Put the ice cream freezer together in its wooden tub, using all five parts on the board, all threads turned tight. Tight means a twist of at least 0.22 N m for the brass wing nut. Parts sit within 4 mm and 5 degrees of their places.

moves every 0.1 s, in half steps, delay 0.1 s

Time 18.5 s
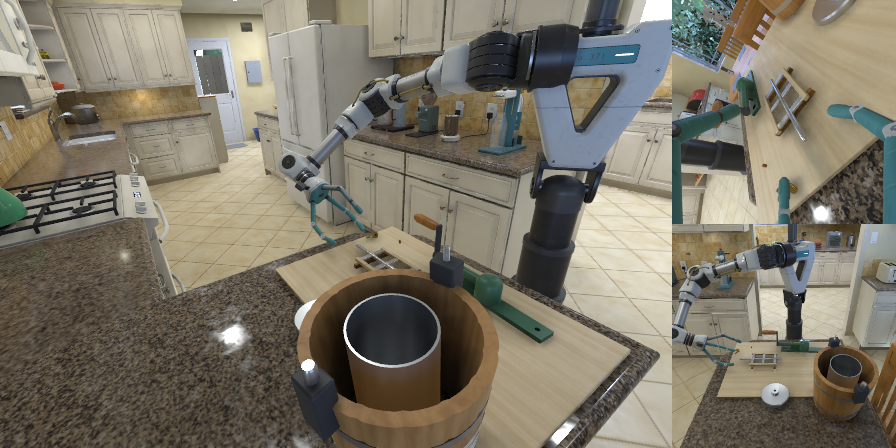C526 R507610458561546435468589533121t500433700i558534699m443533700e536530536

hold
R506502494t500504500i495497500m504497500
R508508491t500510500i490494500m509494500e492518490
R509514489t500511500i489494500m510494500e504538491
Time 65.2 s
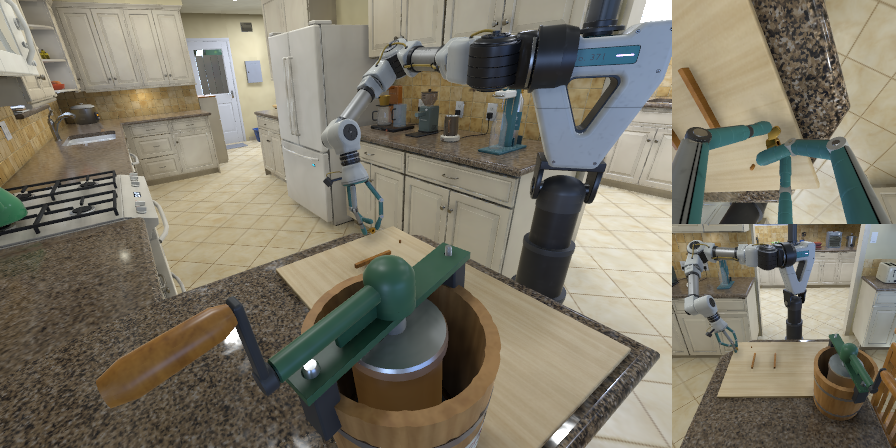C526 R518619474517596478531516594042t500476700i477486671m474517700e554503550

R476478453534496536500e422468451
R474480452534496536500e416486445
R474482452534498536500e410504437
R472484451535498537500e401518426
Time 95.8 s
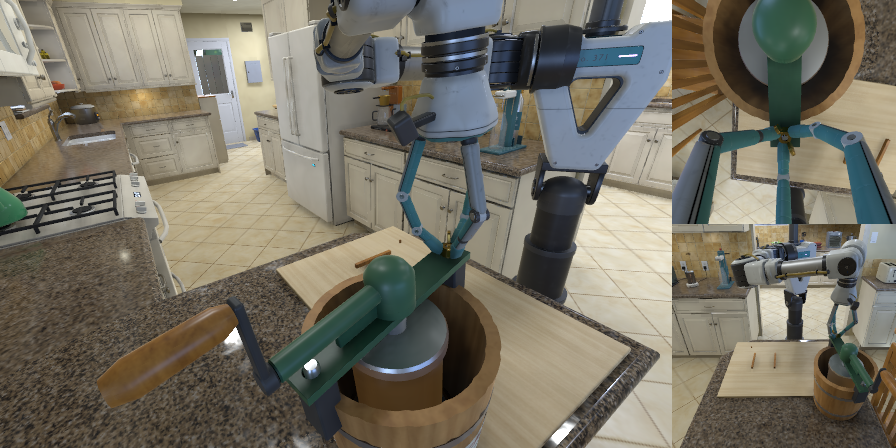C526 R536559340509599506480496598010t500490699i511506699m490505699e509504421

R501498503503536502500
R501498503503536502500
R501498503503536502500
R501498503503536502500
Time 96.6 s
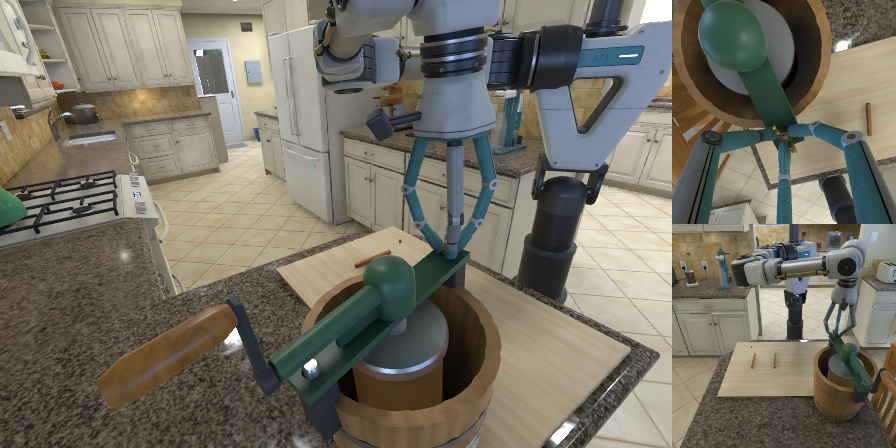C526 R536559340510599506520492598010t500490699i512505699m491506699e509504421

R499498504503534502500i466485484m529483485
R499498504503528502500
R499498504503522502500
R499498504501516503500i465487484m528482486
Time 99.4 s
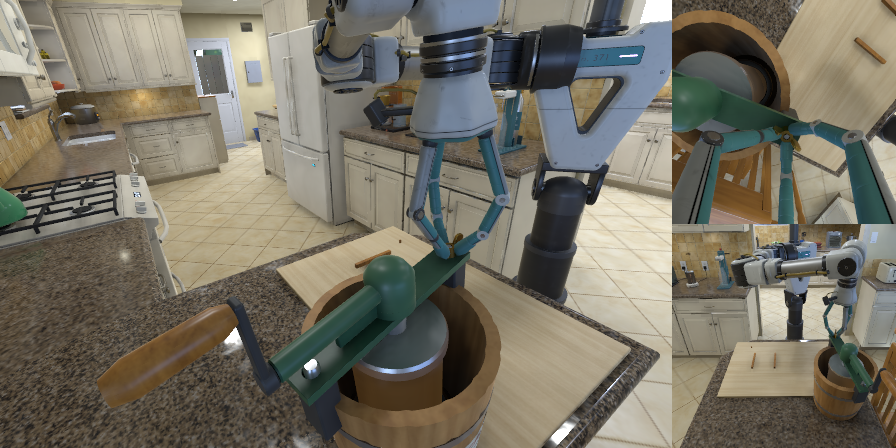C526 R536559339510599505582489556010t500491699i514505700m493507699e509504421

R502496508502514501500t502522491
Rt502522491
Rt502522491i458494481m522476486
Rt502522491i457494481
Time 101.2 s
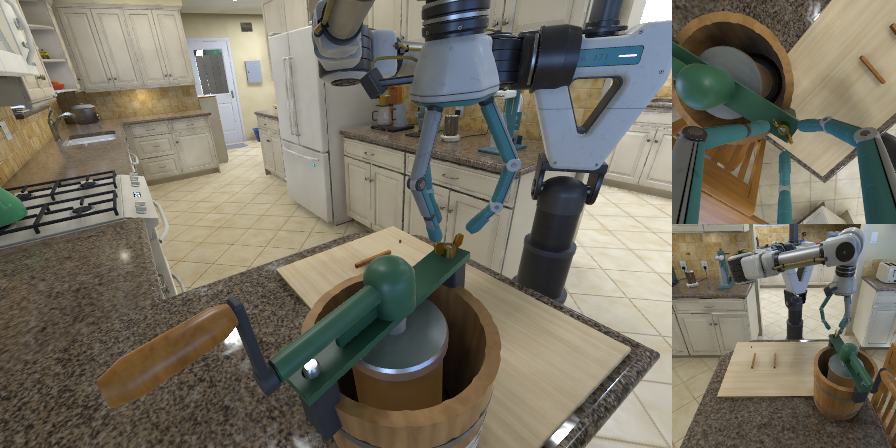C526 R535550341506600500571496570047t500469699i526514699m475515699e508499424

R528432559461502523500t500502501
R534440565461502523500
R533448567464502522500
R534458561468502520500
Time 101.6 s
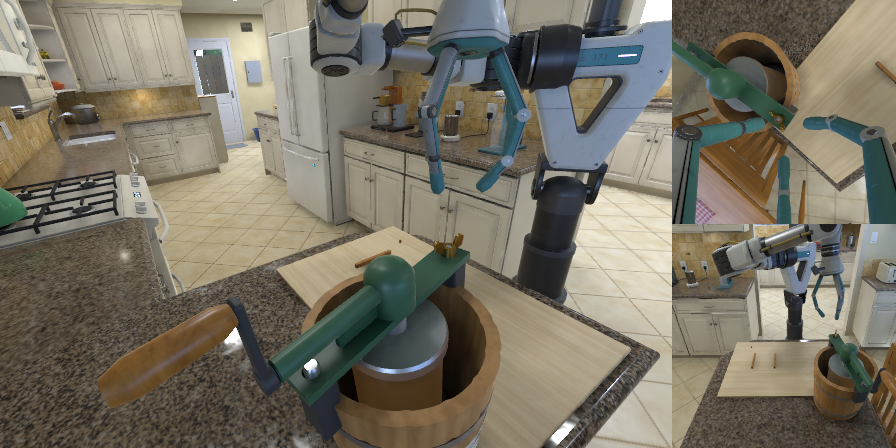C526 R537540347494598481571517568055t500466699i529517700m471517699e503495438

R529466555472502517500
R527474544476502515500
R520482535480502513500
R516488523485500509500
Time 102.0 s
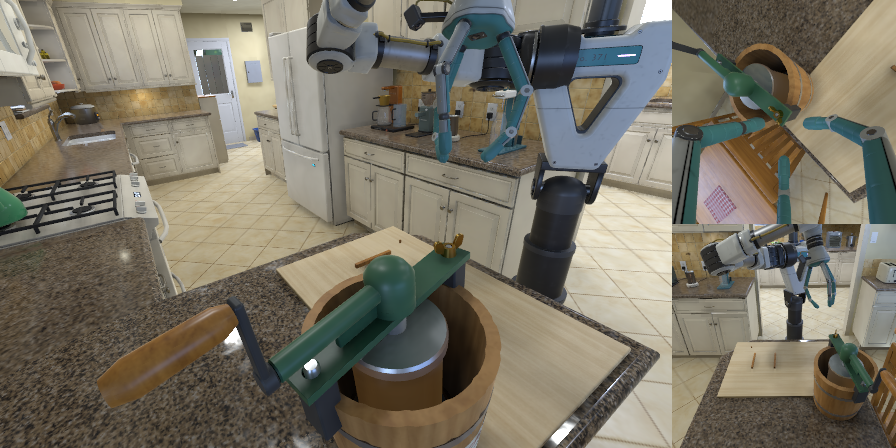C526 R541532356482590461569540561054t500466700i529517700m471517699e501494448

R508494513492500505500
hold
hold
R504498501
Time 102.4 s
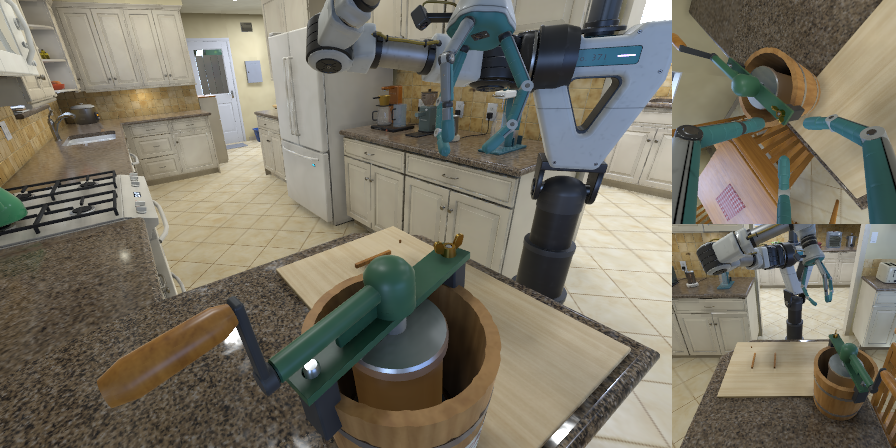C526 R543531359478587455567547557054t500466700i529517700m471517699e501494452

hold
hold
hold
hold
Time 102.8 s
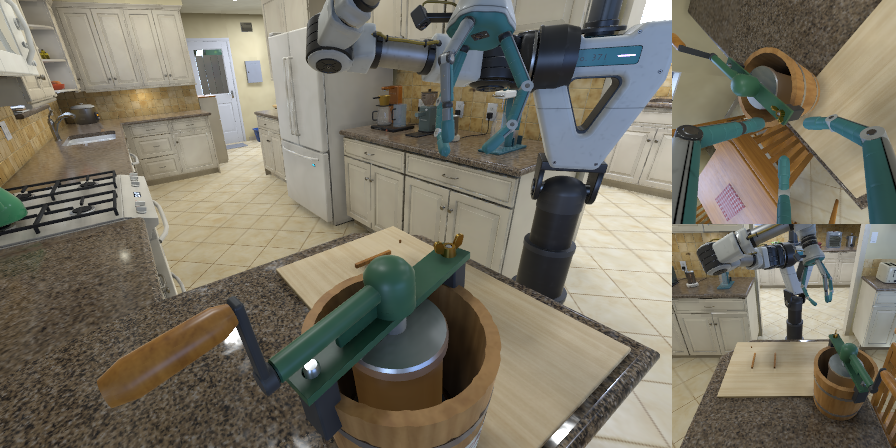C526 R543531359478587455567547558054t500466700i529517700m471517699e501494452

hold
hold
hold
hold
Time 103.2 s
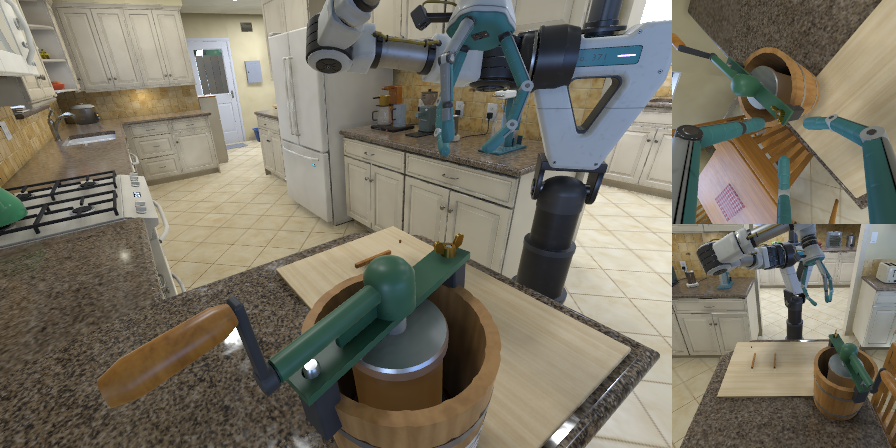C526 R543531359478587455567546558054t500466700i529517700m471517699e501494452

done
